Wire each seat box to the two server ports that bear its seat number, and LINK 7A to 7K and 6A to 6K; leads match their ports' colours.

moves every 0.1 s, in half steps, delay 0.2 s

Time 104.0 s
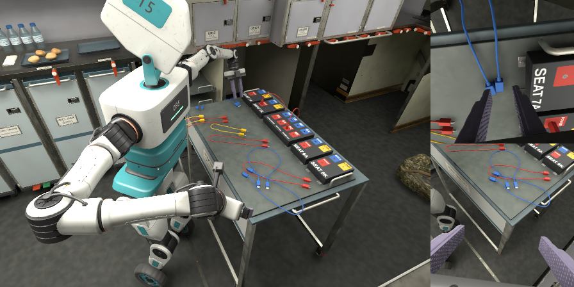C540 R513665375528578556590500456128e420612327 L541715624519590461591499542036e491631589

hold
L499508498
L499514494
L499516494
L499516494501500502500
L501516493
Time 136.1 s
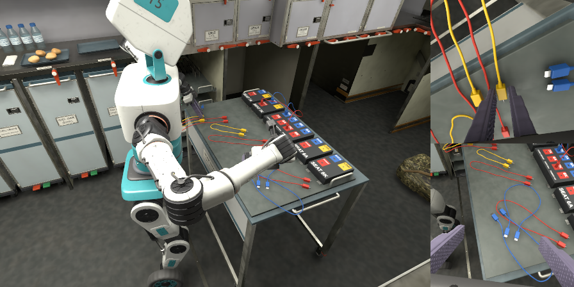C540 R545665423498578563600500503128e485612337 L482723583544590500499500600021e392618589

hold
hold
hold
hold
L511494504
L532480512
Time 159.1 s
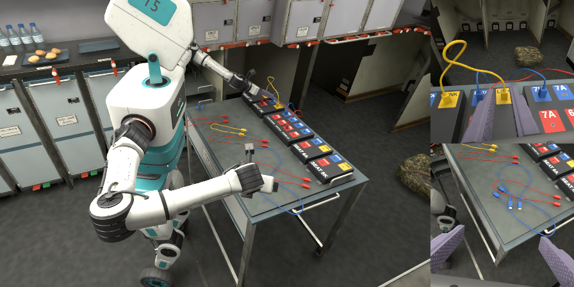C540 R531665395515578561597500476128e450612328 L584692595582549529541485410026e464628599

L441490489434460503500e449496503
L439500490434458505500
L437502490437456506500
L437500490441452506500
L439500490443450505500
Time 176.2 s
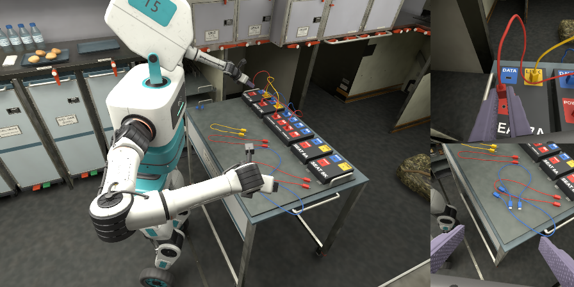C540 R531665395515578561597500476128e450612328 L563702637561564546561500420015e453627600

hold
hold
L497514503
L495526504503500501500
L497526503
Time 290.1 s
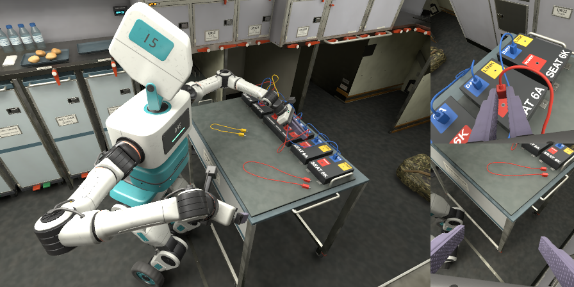C540 R510665372530578555588500452128e416629329 L616703506571565471462500408015e513659577

hold
hold
L501512506
L502524510
L502524506
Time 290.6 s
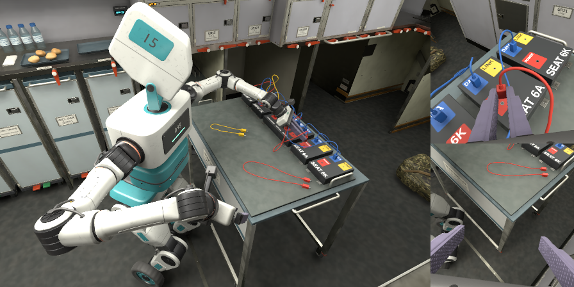C540 R510665372530578555588500452128e416629329 L616704506571564470462500408015e513659577

L501518502
L500512500
L500512500
L498516501501500502500
L499526503502500504500
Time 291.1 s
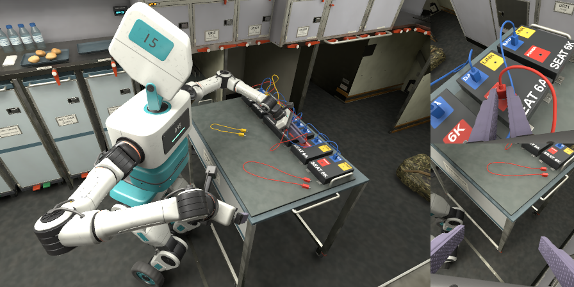C540 R510665372530578555588500452128e416629329 L616710507571564471462500408015e512660577

L497542503503500507500
L495556504503500512500
L493570505504500514500
L493574505506500515500
L492576506
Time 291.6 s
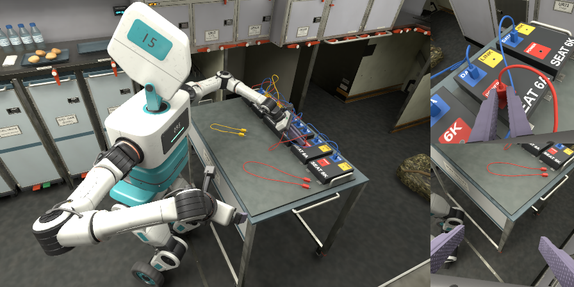C540 R509665371530578555588500452128e416629329 L616712507571564469461499408015e513661576

L492574506
L493552505505498515500
L497528503504498509500
L498508501502498506500
L498494501503498503500
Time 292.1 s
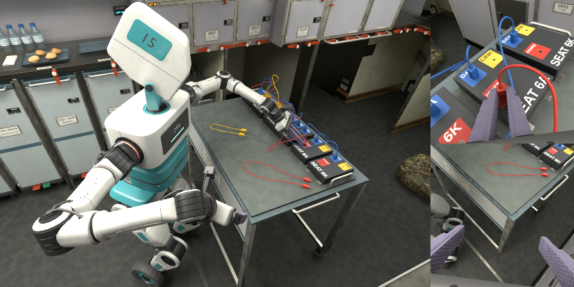C540 R509665371530578555588500452128e416629329 L616712507572563469461499408015e512661577

L498496501
L498502501501500502500
hold
hold
hold
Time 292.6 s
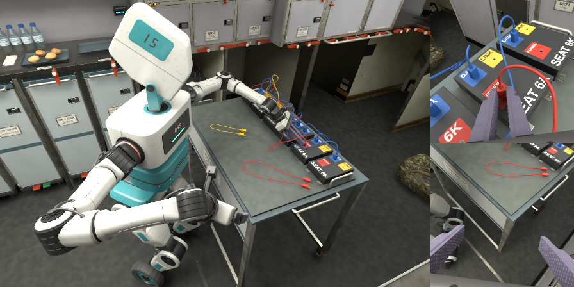C540 R510665371530578555588500452128e416629329 L617712507571564470462500408015e513661577

L499502503501500502511
hold
hold
hold
hold
L499500498
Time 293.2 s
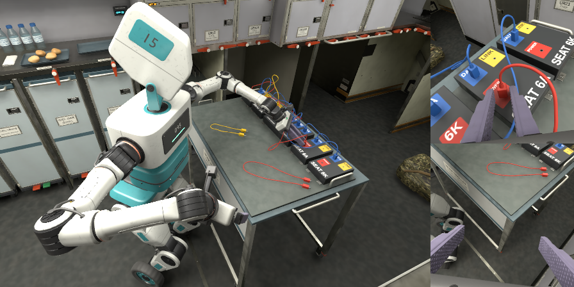C540 R510665372530578555588500452128e416629329 L616713507571564470462500408026e513661577

L488490503
L472470510
L463442516498500501500
L465416511493502503500
L474412485477506508500
L482422444457508512500
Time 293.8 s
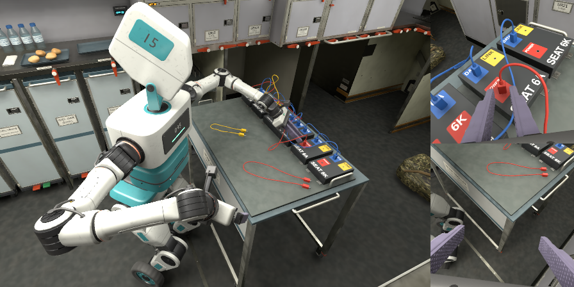C540 R510665372530578555588500452128e416629329 L611706509571564470462499408026e508657580

L486438412444508516500
L480456393439508516500
L474474389439506516500
L469486394434502518500
L470468415430496520500
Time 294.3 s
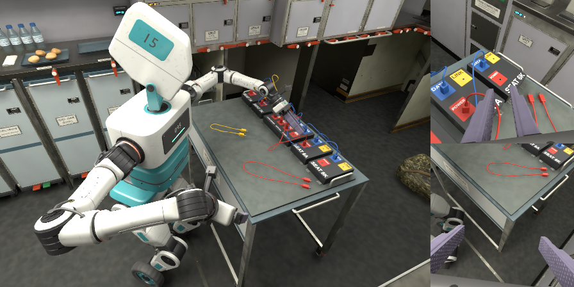C540 R510665371530578555588500452128e416629329 L605687493561553442458459419026e507655581

L477426447431492521500
L486396473433488522500
L495394493434486524500
Re500500500 L502410506442484523500e490482507
L508432514454484520500e494478507
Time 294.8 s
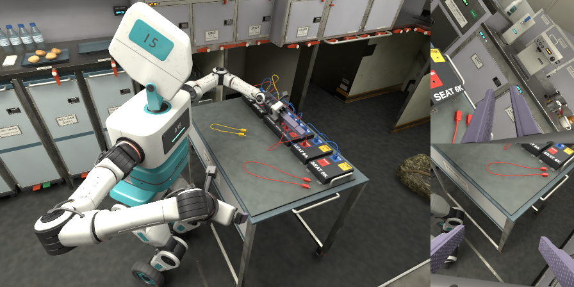C540 R510665372530578555588500452128e416629329 L599671473558518421474412460026e507657581

L510442518459484520500e493484505
L518456531457480527500e491490508
L523460542454476531500e490492507
L526476554453472538500
L525494561452468545500
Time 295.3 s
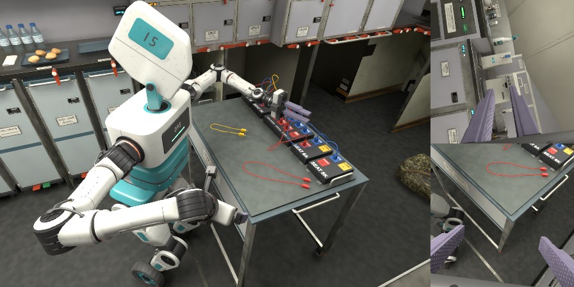C540 R510665371530578555588500452128e416628329 L601652478570496428498400503026e504652583

L520520566456466550500
L513544564460466553500
L498568560466468556500e485498506
L483586556472468560500e484500509
Re499502498 L465596546477472562500e485500506
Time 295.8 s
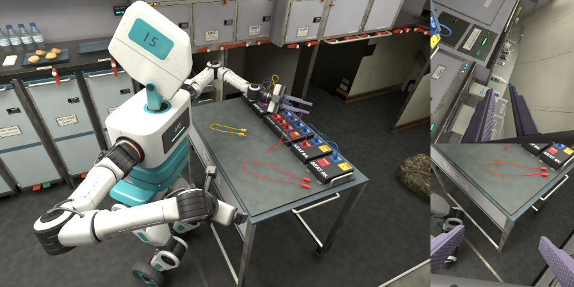C540 R510665372530578555588500452128e416628329 L607654495589504454529418548026e500650585

L448600536481476563500
L428596525486480558500
L413588516491486554500
L402568510493488549500
L393552505495490548500
